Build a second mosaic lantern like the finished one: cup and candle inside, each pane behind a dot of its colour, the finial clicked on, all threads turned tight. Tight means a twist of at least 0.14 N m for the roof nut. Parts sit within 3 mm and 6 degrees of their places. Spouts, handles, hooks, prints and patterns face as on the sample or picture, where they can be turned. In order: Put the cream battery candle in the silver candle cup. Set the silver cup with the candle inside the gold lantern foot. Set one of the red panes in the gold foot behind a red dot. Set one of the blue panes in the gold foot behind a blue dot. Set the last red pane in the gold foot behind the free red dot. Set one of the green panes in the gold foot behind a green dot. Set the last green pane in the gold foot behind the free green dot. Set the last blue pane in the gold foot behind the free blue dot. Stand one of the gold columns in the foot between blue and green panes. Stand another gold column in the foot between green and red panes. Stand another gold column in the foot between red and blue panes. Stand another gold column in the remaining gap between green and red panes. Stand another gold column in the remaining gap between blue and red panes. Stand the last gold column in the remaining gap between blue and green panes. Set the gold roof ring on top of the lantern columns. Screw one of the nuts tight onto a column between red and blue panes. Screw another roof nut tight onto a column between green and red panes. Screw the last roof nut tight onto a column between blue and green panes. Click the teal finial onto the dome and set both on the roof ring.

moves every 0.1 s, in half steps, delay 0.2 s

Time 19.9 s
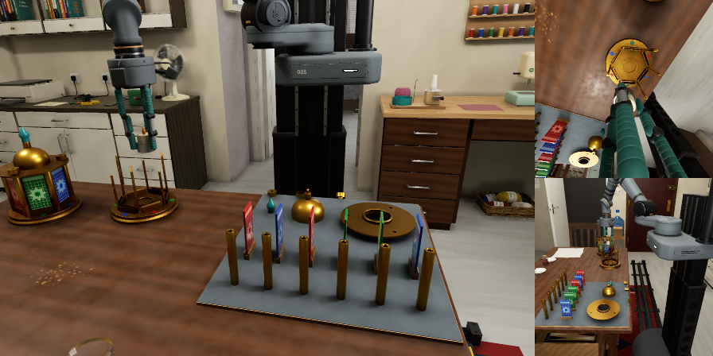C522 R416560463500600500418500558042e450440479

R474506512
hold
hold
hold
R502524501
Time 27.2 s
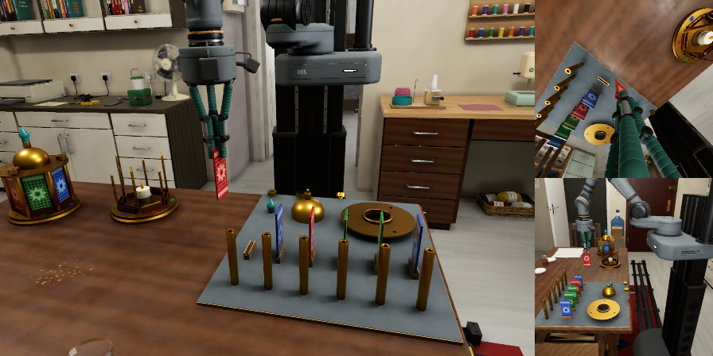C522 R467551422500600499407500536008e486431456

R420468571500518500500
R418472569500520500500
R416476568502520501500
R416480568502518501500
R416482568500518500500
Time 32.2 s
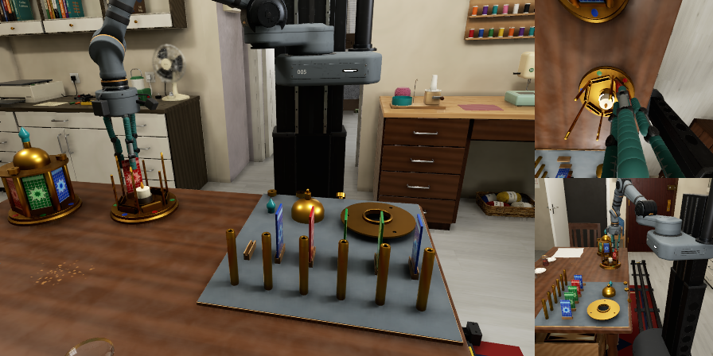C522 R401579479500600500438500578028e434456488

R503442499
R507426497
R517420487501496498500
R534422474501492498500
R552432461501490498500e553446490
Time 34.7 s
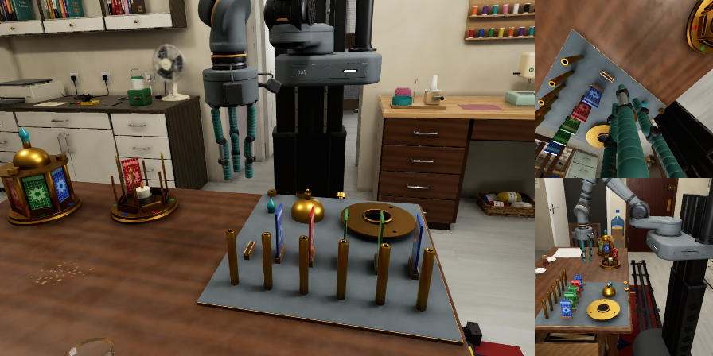C522 R486566413500600501405500532034e498441438

R554524458498490499500
R535516472498492499500
hold
hold
R497500501
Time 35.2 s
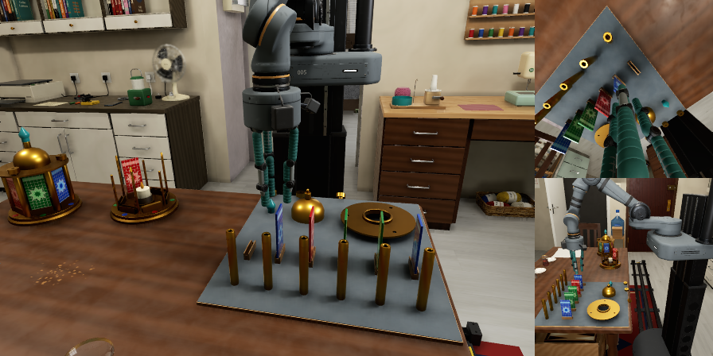C522 R501572402500600500403500523034e507447430

hold
R500512500
R499530502
R499542502500500500466
R500542500
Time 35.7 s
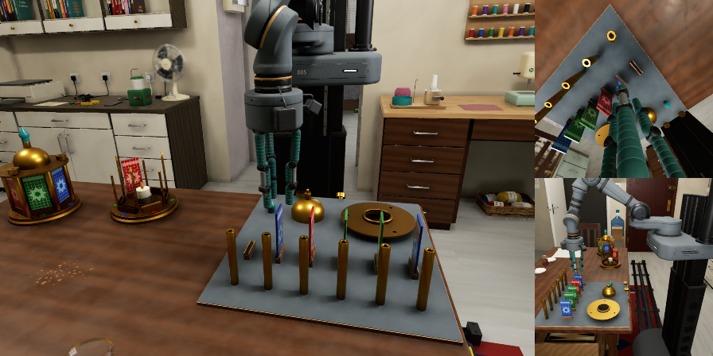C522 R501574402500600500403500523034e507449429

R500530500
R500514500
hold
hold
hold
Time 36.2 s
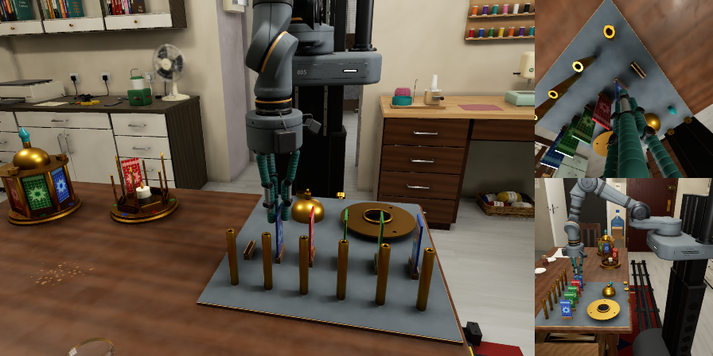C522 R501582402500600500403500523010e506454426

hold
hold
R499478502
R498456503500498500500
R492434509500494500500
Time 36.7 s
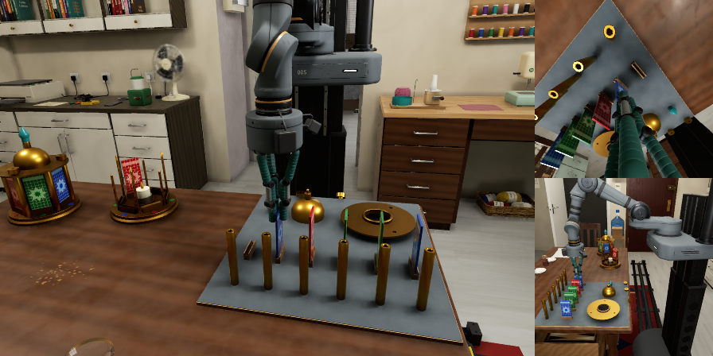C522 R501581402500600500403500523008e506453427

R481420519500490500500
R464418532500484500500
R450424544503476499500
R439434554503470499500
R433442560503468499500
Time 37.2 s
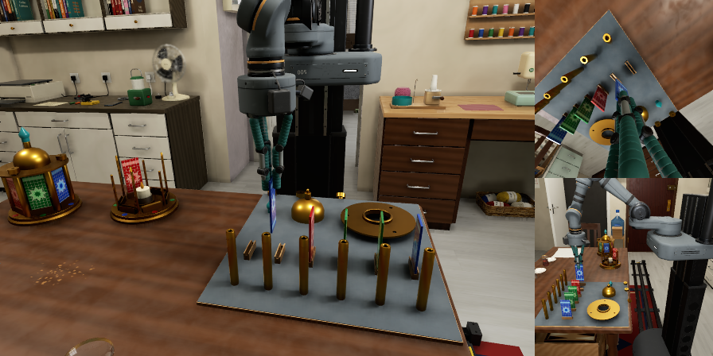C522 R495562407500600499401500513008e503437441

R430450565501468498500
R429458567500466500500
R426464567502464501500
R424466566502464501500
R424470566502464501500
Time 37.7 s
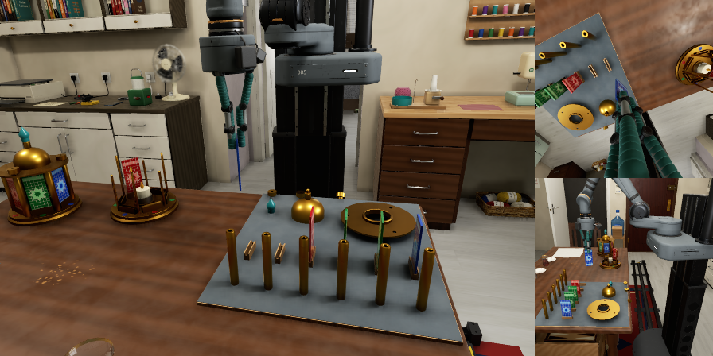C522 R477548424500600499402500483008e492427460

R423474568502464501500
R423478568502464501500
R424482566502464501500
R424486566500462500500
R423488568500462500500
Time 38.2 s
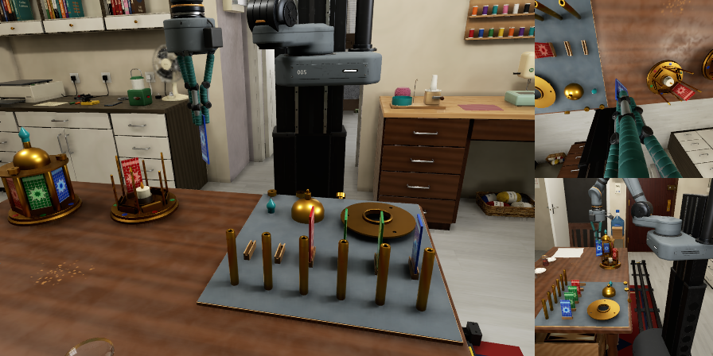C522 R456541443500600499413500451008e481423476

R423492568502464501500
R423494568502464501500
R424500566500464500500
R424504566500462500500
R424508566501462503500
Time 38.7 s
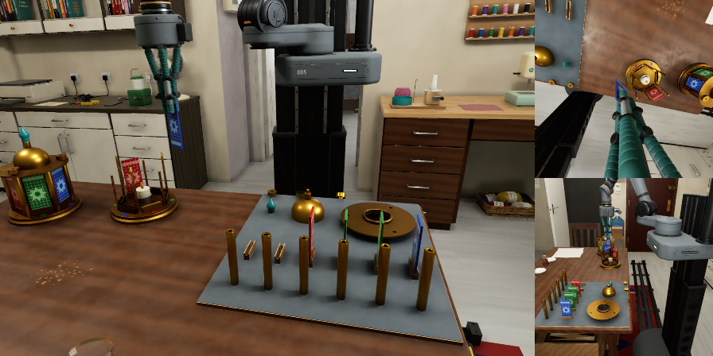C522 R436538461500600500434500425008e469424489

R428514564501466503500
R440516552499472502500
R456516538500478500500
R476508520502488501500
R494502506
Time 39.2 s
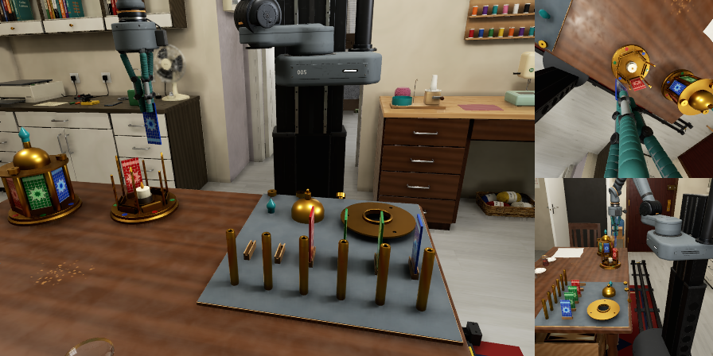C522 R418541478500600500460500408008e457428498

hold
hold
R500520500499500502500
R501542498501500503500
R501566498502500504500
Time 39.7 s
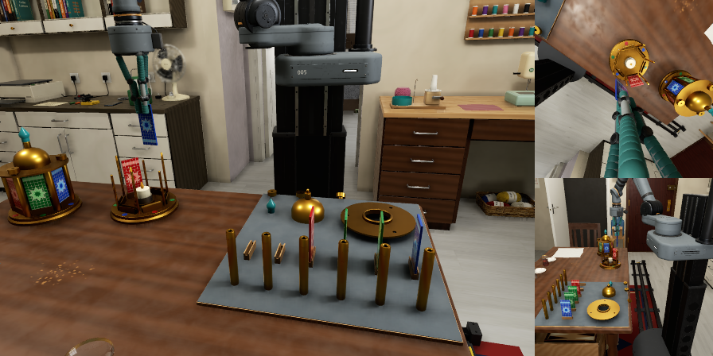C522 R416543480499600500463500407008e456429498

R502582497501500505500
R504592498501500505500
R504590500503502507500
R503572499
R501554498501500505500
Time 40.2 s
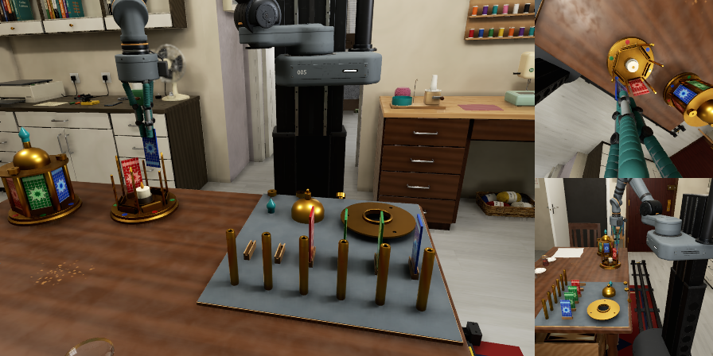C522 R417563479496600502463500407008e446440490

R500540500
R502532501
R503518499
R505506499
R503504499499500497500
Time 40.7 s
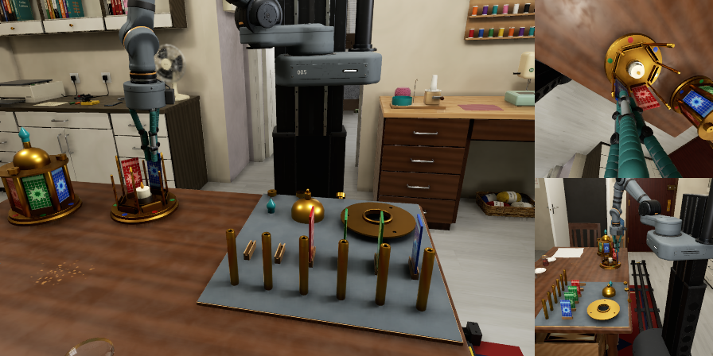C522 R417576479493600503463500407008e441447486

R497508501497500493500
R492514502496500491500
R492516505495500492500
R495510501498500496500
hold
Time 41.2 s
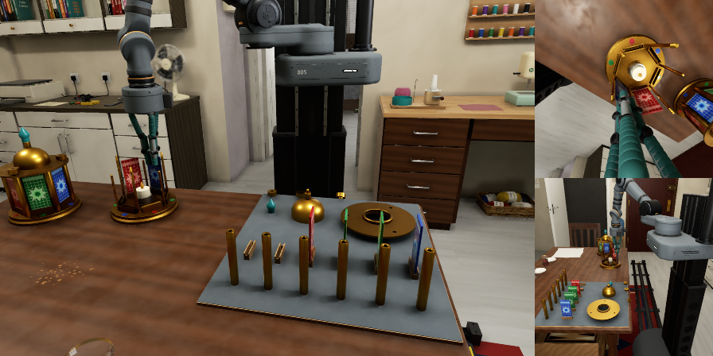C522 R417579479498600501463501407008e438450488

hold
hold
R500502500500500500510
R499500497500500500508
hold
